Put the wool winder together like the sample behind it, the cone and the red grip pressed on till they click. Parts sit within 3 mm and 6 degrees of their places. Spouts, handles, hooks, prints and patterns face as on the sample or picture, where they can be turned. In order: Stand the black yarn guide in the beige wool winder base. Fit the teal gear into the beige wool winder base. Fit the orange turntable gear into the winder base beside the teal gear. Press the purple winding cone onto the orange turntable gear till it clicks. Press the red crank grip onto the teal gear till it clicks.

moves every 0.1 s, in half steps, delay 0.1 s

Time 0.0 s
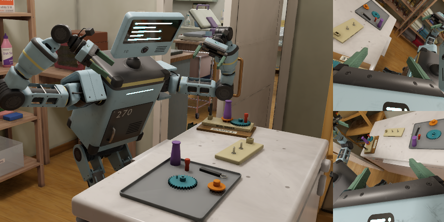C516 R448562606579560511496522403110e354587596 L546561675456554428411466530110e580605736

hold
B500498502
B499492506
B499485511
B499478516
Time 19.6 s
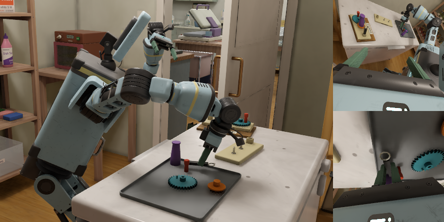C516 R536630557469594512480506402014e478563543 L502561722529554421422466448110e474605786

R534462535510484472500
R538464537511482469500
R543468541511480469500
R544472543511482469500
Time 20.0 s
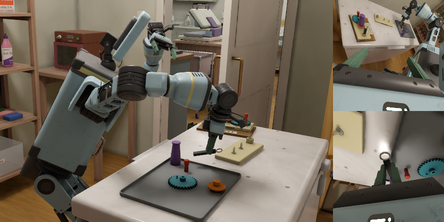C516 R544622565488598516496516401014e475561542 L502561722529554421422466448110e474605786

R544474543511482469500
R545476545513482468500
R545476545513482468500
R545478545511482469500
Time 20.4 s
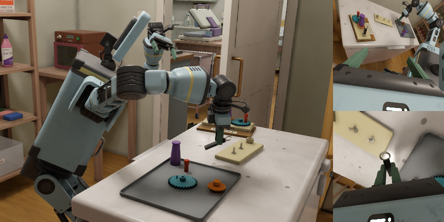C516 R552618573506597523511522403014e475561541 L502561722529554421422466448110e474605786

R546480546511480469500
R546480546511480469500
R546482546513482468500
R546482546513482468500
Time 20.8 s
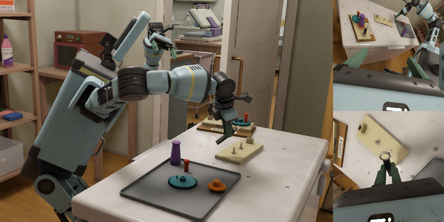C516 R562613583524591533531525408014e476562542 L502561722529554421422466448110e474605786

R548484548511482469500
R548484548511482469500
R548486548511482469500
R546486546511482469500
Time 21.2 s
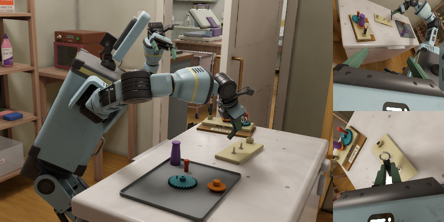C516 R574609594540579546550523417014e480565542 L502561722529554421422466448110e474605786

R545488547513482468500
R546490549513480468500
R545494547511480469500
R543498548511482469500
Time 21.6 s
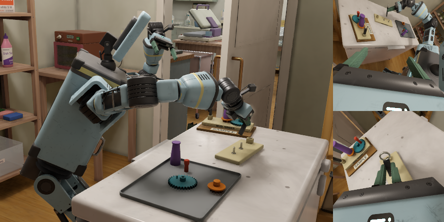C516 R582607603548566557565517426014e483568543 L502561722529554421422466448110e474605786

R542506547511482469500
R540512543512482471500
R533516536512484474500
R525518527508486476500
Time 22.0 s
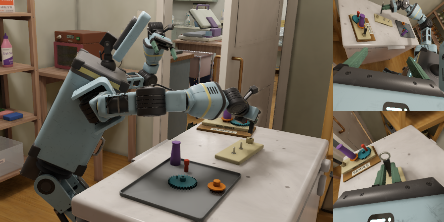C516 R592609614553548570577506437014e492579546 L502561722529554421422466448110e474605786

R515516519507490481500
R508514512505494490500
hold
R500502500501500497500
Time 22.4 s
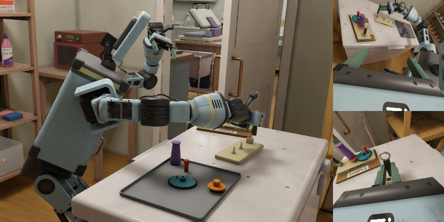C516 R594612617553541574581501441014e494585547 L502561722529554421422466448110e474605786

R500500500
hold
hold
R496500500
R489500502498498501500
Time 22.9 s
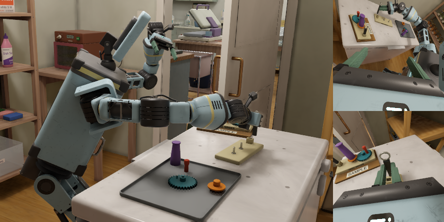C516 R594612617554540574581500441014e494585546 L502561722529554421422466448110e474605786

R485500503
R485502503
R487506501
R491510501
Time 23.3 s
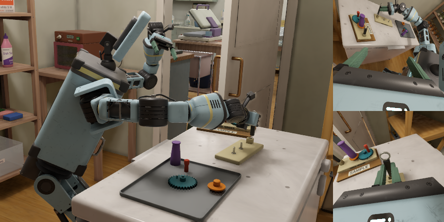C516 R591612617553541574581500442014e492585545 L502561722529554421422466448110e474605786

R496514500
R499516498
R500514500
R500512500
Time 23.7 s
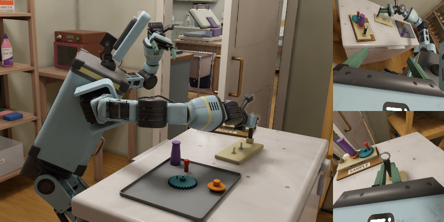C516 R590615617553541574581500442014e491586544 L502561722529554421422466448110e474605786

R500510500
R500510500
hold
hold
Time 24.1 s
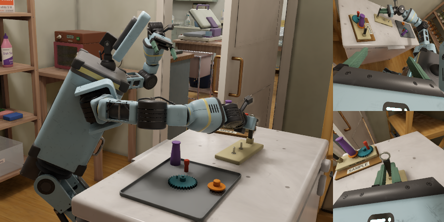C516 R590616617554540574581500442014e491587544 L502561722529554421422466448110e474605786

hold
R500510500
R500516500
R500522500
R500526500
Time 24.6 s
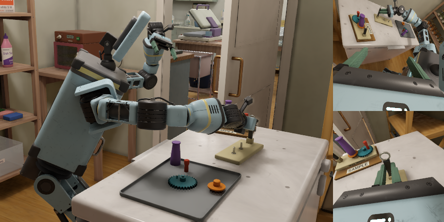C516 R590616617554540574581500441014e491587544 L502561722529554421422466448110e474605786

R500532500
R500532500
R500528500
R500524500
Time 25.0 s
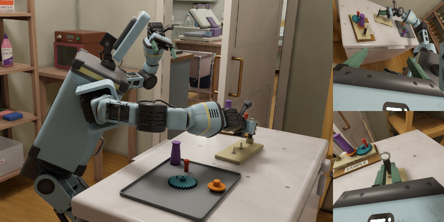C516 R590620617554540574581500441014e492589544 L502561722529554421422466448110e474605786

hold
R501522502
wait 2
R501518502
R501512502
R501508502
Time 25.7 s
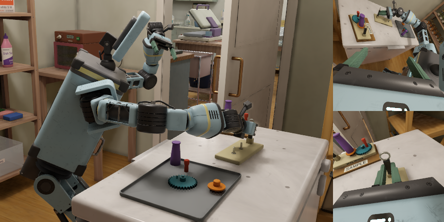C516 R590620617554539574581500441014e492590544 L502561722529554421422466448110e474605786

R501502502498500504524
hold
hold
hold
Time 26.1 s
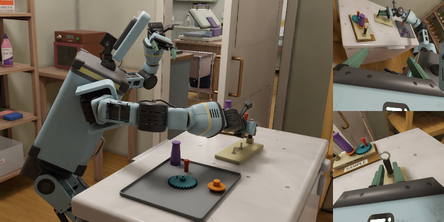C516 R590621617553541574581501441038e492589544 L502561722529554421422466448110e474605786

R499498498
R497494495
R493490490e491502489
R483484478498504501500
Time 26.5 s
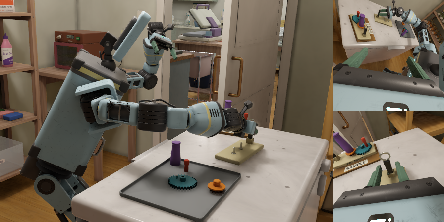C516 R590620617553541574581500441038e491588544 L502561722529554421422466448110e474605786

R473482465498510504500
R462480448499518506500
R453488438499524510504
R446494430497528514500e426478455
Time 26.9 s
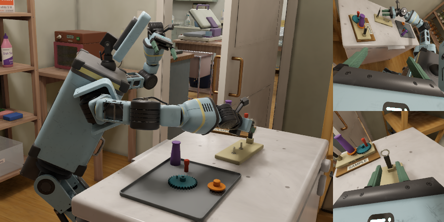C516 R583616608559544568575502434040e480583536 L502561722529554421422466448110e475605786

R443500427495530515500e425488458
R441504424495534515500e421502458
R440506422495536515500
R441508419495536515500
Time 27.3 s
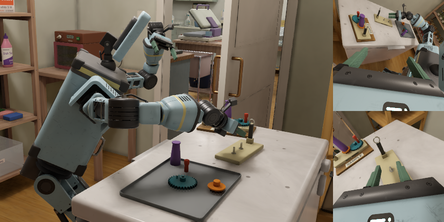C516 R572616594567551554560507420042e468582529 L502561722529554421422466448110e474605786

R442506418495534515500
R446508416495534515500
R448506412495536515500e457596489
R450506408494536516500e462580496
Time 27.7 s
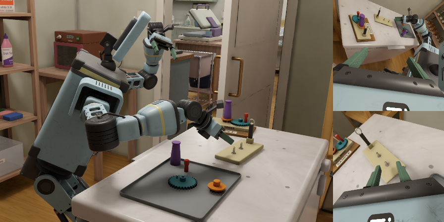C516 R559618575573560532533509406042e451605522 L502561722529554421422466448110e475605786

R451506405495536518500e473566503
R450506404496536517500e474556505
R445506404495536515500e475544506
R437510410494536516500e474544507
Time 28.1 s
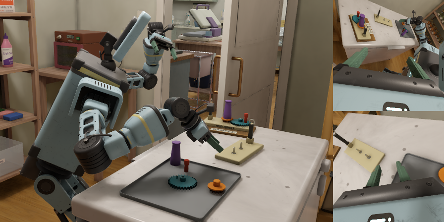C516 R548619555572569511507509401042e445618522 L502561722529554421422466448110e475605786

R428510418494536516500e472542508
R421514425495536518500e466532506
R415516431495536518500e461528506
R419518441495532515500e462528508
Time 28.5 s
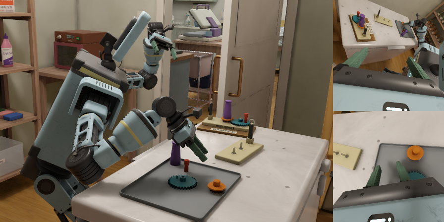C516 R532621539564576490480505402042e438626524 L502561722529554421422466448110e474605786

R501502497500500500500
R498500497
hold
hold
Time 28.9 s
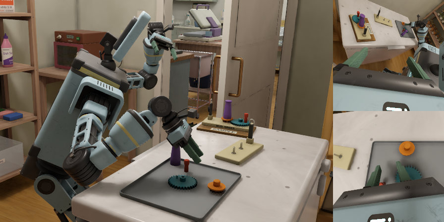C516 R532621538564576490479505402042e438626524 L502561723529554421422466448110e474605786

hold
hold
R501492497e506496501 L498488497e489486509
R499474498e507486503 L495472496501500497500e476464518
R499454498501500497500e507470503 L496454498e470444520
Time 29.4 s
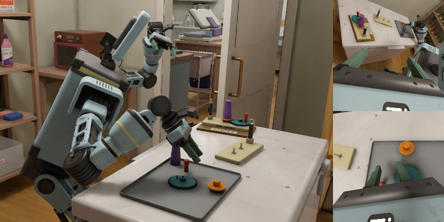C516 R531618538564576490479505402042e439625524 L501558722530554421422467447110e472602788

R500444500e508460502 L496444500e471434514
R500446500e506456501 L496446500500500500500e475438509
R500450500e501454502 L496452498e474444507
R497456499500500500500e496454500 L499456498500500500500e473448506
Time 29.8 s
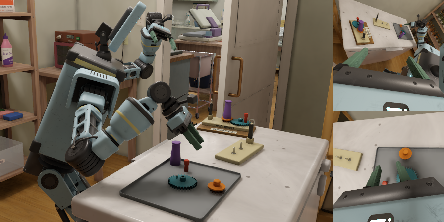C516 R531608538565575490479505402042e440618525 L501547722531554421421468447110e468591790

R499460498e493456500 L500460500e472450504
R500464500e493456500 L500464500e471454502
R501472502499500503500e493456500 L504472500e468458502
Re490462499 L510488501499502503500e468468502
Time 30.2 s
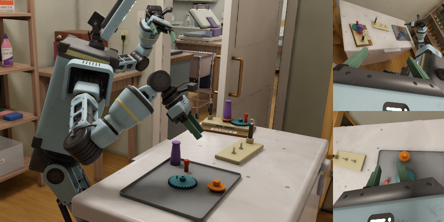C516 R531598538565575490479505402042e439605525 L501538722531554421421468447110e460577791

R503504501499500503500 L511506502500502504500e479488501
R503510501499500503500
L503502501
hold
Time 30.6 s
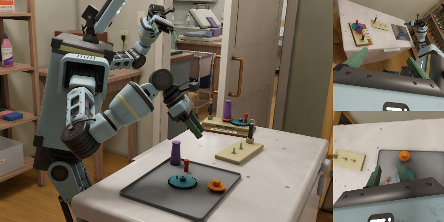C516 R532600538563577490479504402042e438603525 L503539723529554421422466448110e458576791

hold
L497498499 B500499499
B501497492
B502492479
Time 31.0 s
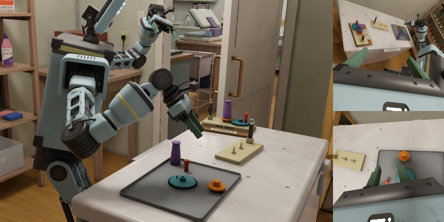C516 R531599538564576489478504402042e438603524 L502539722529554421421466448110e458576791

B503487466
B504482454
B505478445
B505475436
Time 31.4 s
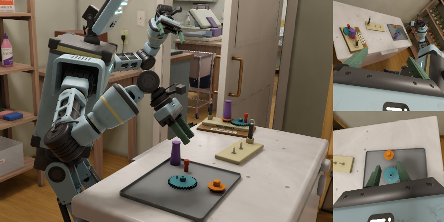C516 R516599515562576481466504406042e421603515 L512539702518554418415466459110e477576776

B505473429
B506471425
B506470423
B506470423
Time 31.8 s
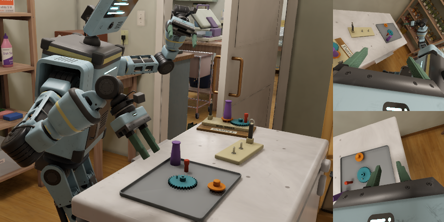C516 R489599487557576470448504414042e400603506 L521539671502554416409466476110e498576754

B505472426
B505474432
B505476439
B504479447
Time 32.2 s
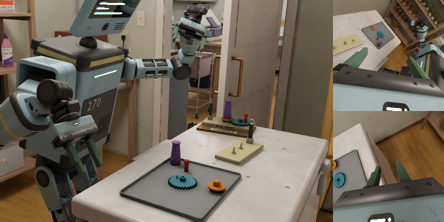C516 R449599460548576457430505429042e363603499 L523538631482554418406466498110e523576713

B503484457
B503489470
B502494483
hold
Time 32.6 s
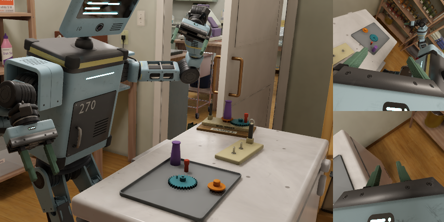C516 R432599452544576453423505436042e350603499 L521538615475554420406466507110e528576698

hold
hold
hold
R499500498
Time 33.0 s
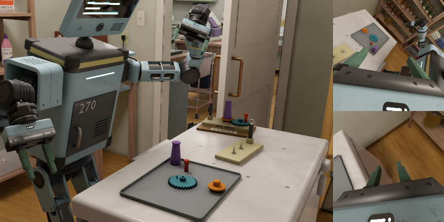C516 R432599452544576453423504436042e349603499 L522538616474554420406466507110e529576697

hold
hold
hold
L499508491502496499460
L499518479501490497460
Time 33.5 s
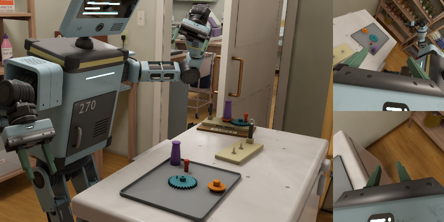C516 R431599452544576453423504436042e349603499 L522538615474554420406466507110e529576697

L495534463501484494460
L495546448503478493460
L497554433505472492463
L500558422503468491500
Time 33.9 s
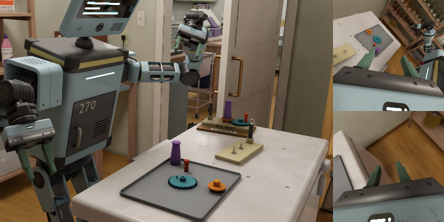C516 R431599452544576453423504436042e349603499 L521545608485557419405470496065e529578696

L503558417503466491500
L505558416503466491500
L505556416503466491500
L503558417505466490500
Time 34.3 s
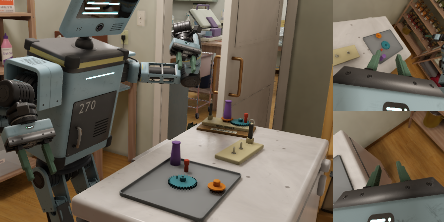C516 R431599452544576452423504436042e349603499 L522560588512560421408478469043e531579685

L496562419505468490500
L491566423503468491500
L489568431503466491500
L484572439503466491500
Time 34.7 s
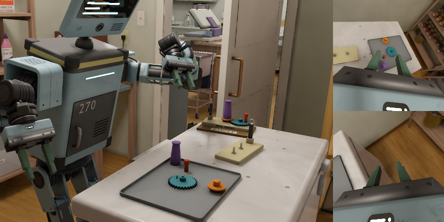C516 R431599452544576452423504436042e349603499 L522573573532562428415485449043e531580672

L479574445503466491500
L475578447505468492500
L476578444505472492500e474496419
L478580440505474492500e475468424
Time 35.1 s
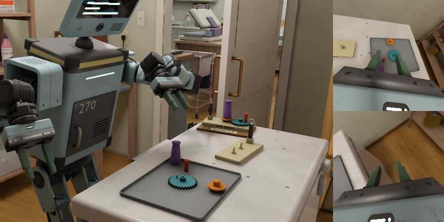C516 R431599452544576452423504436042e349603499 L517591559555561443431494428043e525583649

L483576437505478492500e470460424
L485576433504484495500e464472426
L488574429502490499500e460490431
L492576429502494499500e459516436
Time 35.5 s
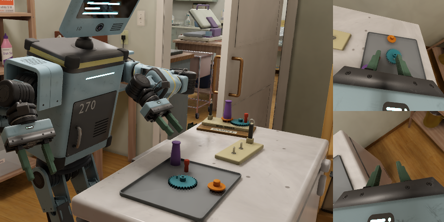C516 R431599452544576452423504436042e349603499 L515606547566559453442500419043e520577637

L495570437e462532448
L497560447501500502500e468532461
L498542463499500503500
L500530478
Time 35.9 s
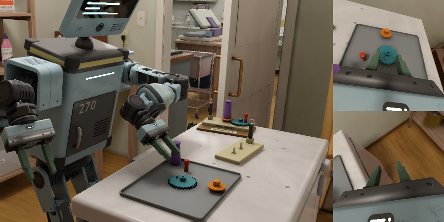C516 R431599452544576452423504436042e349603499 L514620534568558456445501417043e512582625

L501514490
L501504497
hold
hold
L504504500
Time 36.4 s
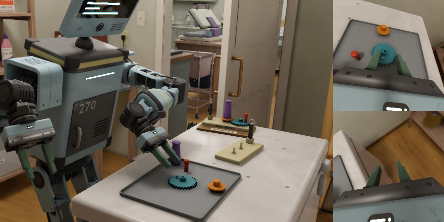C516 R431599452544576453423504436042e349603499 L514624531567559455445500417043e510584623

L511510498
L518520495
L523528492e500500500
L527534490e498492497
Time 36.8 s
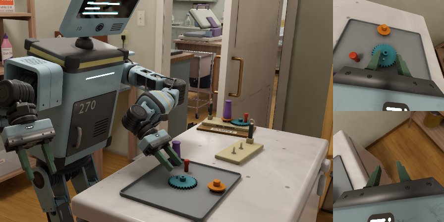C516 R431599452544576453423504436042e349603499 L517627530567559455445500417043e510585624

L526532488e498498497
L520530490e496508498
L515524493
L510514493
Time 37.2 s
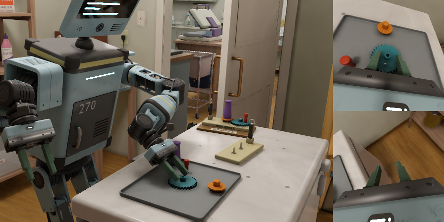C516 R431599452544576453423504436042e349603499 L522634528567559455445500417043e509585623

L505510497
hold
hold
L501504502500500500460
L501504502501500502460
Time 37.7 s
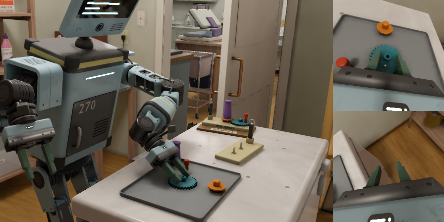C516 R431599452544576453423504436042e349603499 L523635527568558455445500417042e508586623

L501504502501500502465
hold
L502502499
L503496501
L504484502
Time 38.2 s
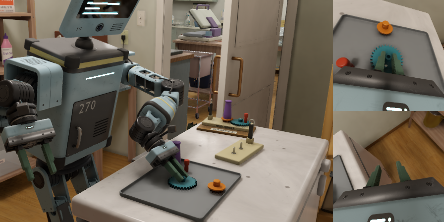C516 R431599452544576453423504436042e349603499 L523635527568559455445500417018e509586623

L510462508500498500500
L514444515
L523430525500496500500
L537424538500494500500
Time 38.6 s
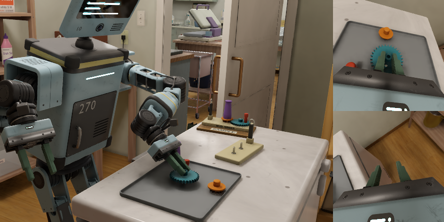C516 R431599452544576453423504436042e349603499 L525626530568559456445500416018e512580626

L550428548500494500500
L560438559500494500500
L567452566500494500500e538466563
L571460569502494499500
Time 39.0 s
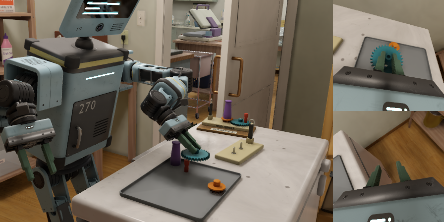C516 R431599452544576453423504436042e349603499 L534613539569559459449500414018e519574634

L573472572502494499500
L574484574500492500500
L575496575499492498500
L573506572500494500500e521500572
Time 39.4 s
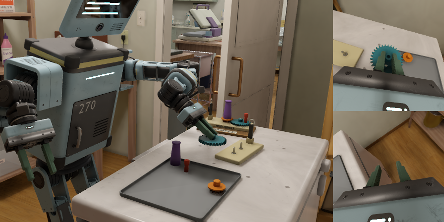C516 R431599452544576453423504436042e349603499 L552606557572559463454500411018e527570654

L568526568500494500500e516508566
L562540563500494500500e512518556
L549554550500494500500e508526542
L537550536
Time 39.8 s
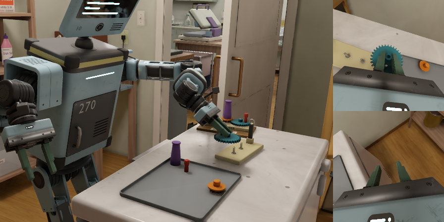C516 R431599452544576453423504436042e349603499 L564611570573559465457500410018e530572664

L523542521500496500500
L512532511
L503516505
hold
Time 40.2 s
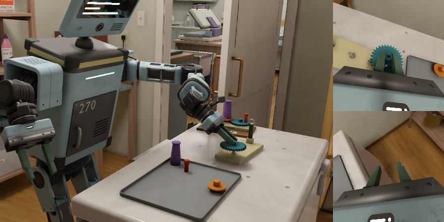C516 R431599452544576453423504436042e349603499 L570620576574559467460500408018e530577669

hold
L500500500
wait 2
L502500506
L503500512
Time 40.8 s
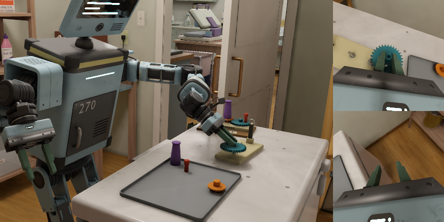C516 R431599452544576453423504436042e349603499 L570621576574559467460500408018e530577669

L508502523
L509502532
L511504538
L512504540
